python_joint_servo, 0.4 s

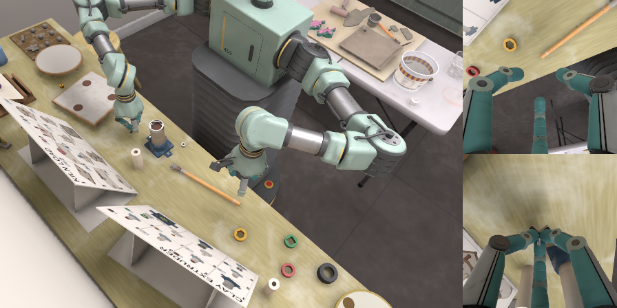R joints 91 36 -102 113 -123 94 97, 449 -150 53, 0 0 -100, -66 75 0, 3, tips 0 -11 146, 8 4 147, -8 5 147. L joints 109 62 -98 122 -115 114 -63, 401 300 194, 0 0 -100, 8 -100 0, 52, tips 0 34 147, 29 -17 147, -30 -17 147. Torso joints 366. Base. Camera 807 523 989, -46 -32 -83, -68 73 10
right.servo_j([1.580, 0.635, -1.784, 1.968, -2.145, 1.640, 1.701])
right.gripper.move(0.003)
right.move_thumb(0.000, -0.011, 0.146)
right.move_index(0.008, 0.004, 0.147)
right.move_middle(-0.008, 0.005, 0.147)
left.servo_j([1.903, 1.076, -1.705, 2.123, -2.009, 1.983, -1.100])
left.gripper.move(0.052)
left.move_thumb(0.000, 0.034, 0.147)
left.move_index(0.029, -0.017, 0.147)
left.move_middle(-0.030, -0.017, 0.147)
torso.move(0.366)
base.move(0.000, 0.000, 0.000)

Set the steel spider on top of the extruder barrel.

right.servo_j([1.710, 0.584, -1.678, 2.001, -2.049, 1.800, 1.871])
right.gripper.move(0.000)
right.move_thumb(0.000, -0.006, 0.144)
right.move_index(0.002, 0.001, 0.143)
right.move_middle(-0.002, 0.001, 0.143)
left.move_thumb(0.000, 0.033, 0.147)
left.move_index(0.030, -0.017, 0.147)
